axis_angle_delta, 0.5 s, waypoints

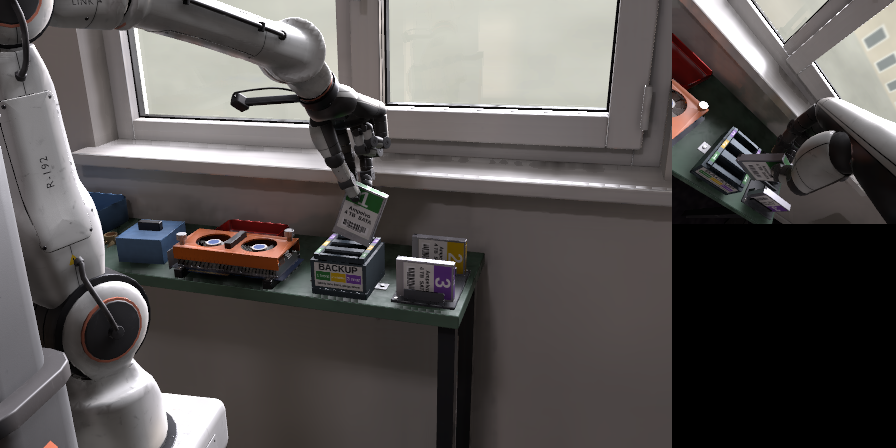R 548 -226 200, 6 -24 -97, 99 -11 9, 9, tips 21 52 176, 34 82 178, 9 82 178, -14 61 79, -31 60 72. Base. Camera -539 -453 546, 91 22 -35, 22 -97 -4

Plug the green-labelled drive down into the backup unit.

position: 0.1 5.5 -1.8; rotation: -0.99 0.13 0.01 20.8; gripper: 0.0; thumb: 0.3 2.7 -1.0; index: -0.2 -1.3 -0.5; middle: 0.0 -1.2 -0.6; ring: 0.0 0.0 0.0; little: 0.1 0.0 0.0
base: 0.0 0.0 0.0
